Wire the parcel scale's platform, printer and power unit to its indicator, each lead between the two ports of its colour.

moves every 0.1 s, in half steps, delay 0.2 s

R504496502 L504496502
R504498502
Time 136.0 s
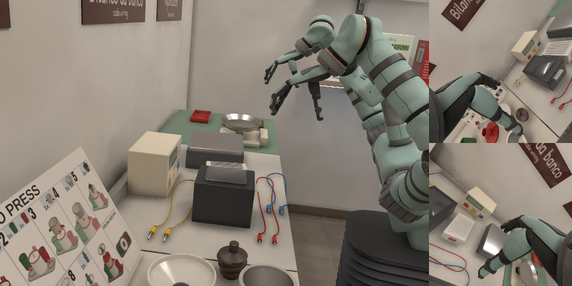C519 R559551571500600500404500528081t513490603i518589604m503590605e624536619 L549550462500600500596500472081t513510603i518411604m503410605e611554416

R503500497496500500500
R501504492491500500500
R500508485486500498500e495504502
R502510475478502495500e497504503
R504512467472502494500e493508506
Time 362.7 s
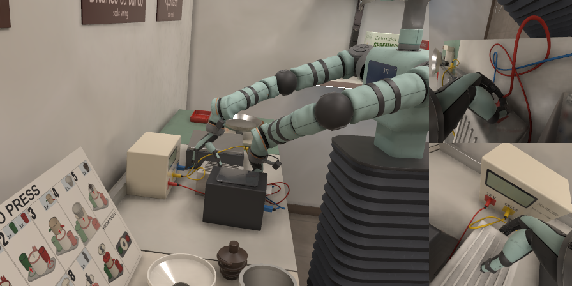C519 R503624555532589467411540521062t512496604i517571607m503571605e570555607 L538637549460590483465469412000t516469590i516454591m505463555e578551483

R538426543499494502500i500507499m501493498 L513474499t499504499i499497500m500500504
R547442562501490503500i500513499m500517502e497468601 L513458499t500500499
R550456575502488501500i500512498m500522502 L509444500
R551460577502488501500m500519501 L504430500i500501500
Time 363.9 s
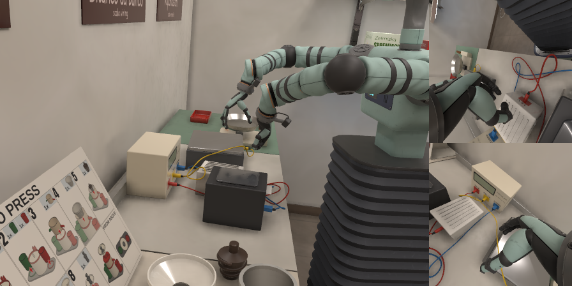C519 R529593594530592476405532503074t513496604i518583605m504583605e580536666 L540602549460590484465468412011t515477591i514444591m505463562e577527476

R539470555502490501500
R533476543502492501500
R524480530502494501500 L503498499
R513488515
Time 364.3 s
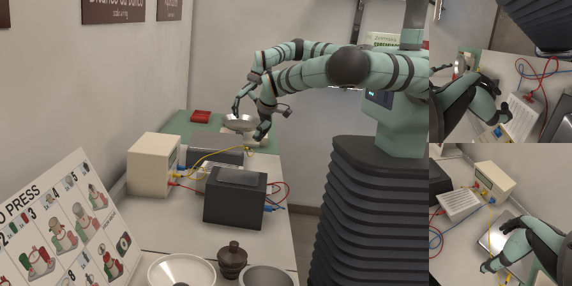C519 R539587608531593480405531496074t513496604i518583605m504583605e592530678 L540596549460590483465468412011t515477591i514444591m505463562e578524475

hold
hold
hold
hold
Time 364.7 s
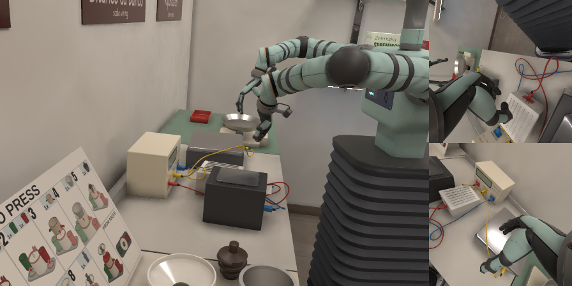C519 R542585613531593481405530494074t513496604i518583605m504583605e596527681 L540597549460590483465468412011t515477591i514444591m505463562e578524475

hold
R502496496 L503496497
hold
R502498496
hold
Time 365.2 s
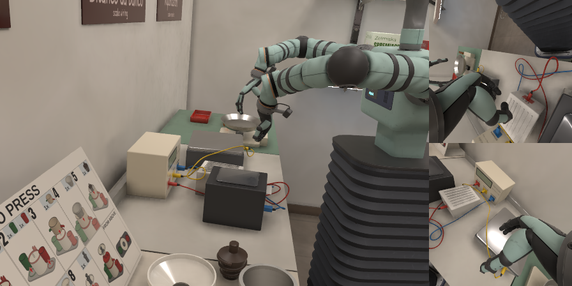C519 R542585612531593482405531494074t513496604i518583605m504583605e596528681 L540596548460590483465468412011t515477591i514444591m505463562e578524475

hold
hold
hold
hold
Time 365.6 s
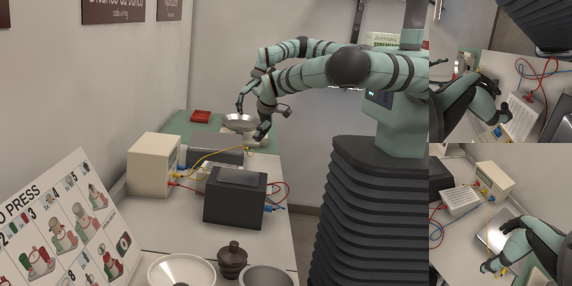C519 R542585612531593482405531494074t513496604i518583605m504583605e595528681 L540597548460590483465468412011t515477591i514444591m505463562e578524475

hold
hold
hold
hold
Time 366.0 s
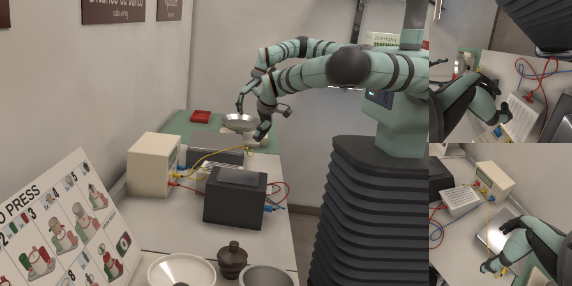C519 R542585612531593482405531494074t513496604i518583605m504583605e595528681 L540596548460590483465468412011t515477591i514444591m505463562e578524475

done
